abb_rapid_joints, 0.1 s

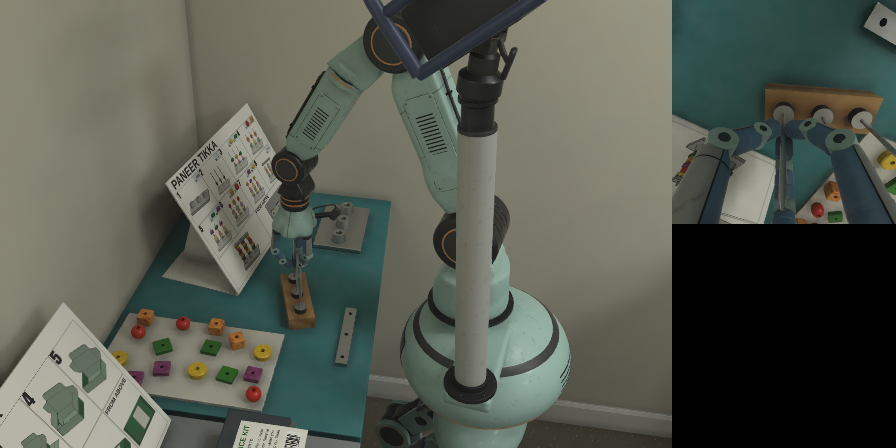R joints 1 13 131 0 27 -100, 340 -7 87, 0 0 -100, -15 99 0, 6, tips 0 -12 146, 9 5 146, -9 5 146. Torso joints 269. Base. Camera -152 996 978, 30 -76 -58, -92 -39 4
MoveAbsJ [1.1,13.5,130.9,0.4,27.1,-99.9], vmax, fine, tool0;
g_MoveTo 5.6;
Set_thumb [0.0,-12.0,146.4];
Set_index [8.8,5.1,146.0];
Set_middle [-8.8,5.3,145.9];
Set_torso [269.0];
Set_base [0.0,0.0,0.0];

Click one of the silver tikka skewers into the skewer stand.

g_MoveTo 0.0;
Set_thumb [0.0,-7.0,146.4];
Set_index [5.8,3.1,147.0];
Set_middle [-5.8,3.3,146.9];
Set_base [-0.2,-0.1,0.0];
